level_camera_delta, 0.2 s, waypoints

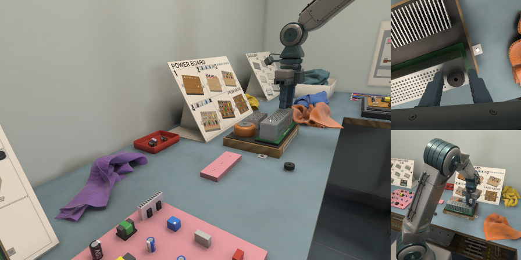R 311 196 760, -1 100 0, 76 0 65, 37. Base. Camera 1105, -1 35 94, 100 4 0

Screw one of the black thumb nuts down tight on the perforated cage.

R500500500500501500479 B500500500
